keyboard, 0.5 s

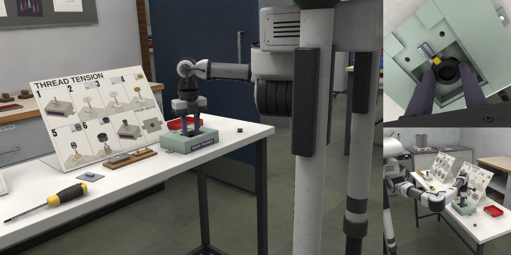R -26 364 1201, 0 100 1, 93 0 36, 32. Camera 1259, -2 28 96, 100 7 0

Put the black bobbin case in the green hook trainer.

> z15
